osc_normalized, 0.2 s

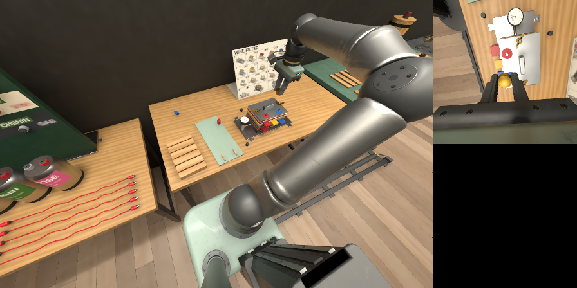R 392 -366 274, 0 1 -100, 100 -8 0, 23. Base. Camera -3 121 676, 51 -23 -83, -41 -91 0

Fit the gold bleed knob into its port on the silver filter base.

[0.088, -0.315, -0.042, -0.002, 0.002, -0.098, 0.99, 0.000, 0.000, 0.000]
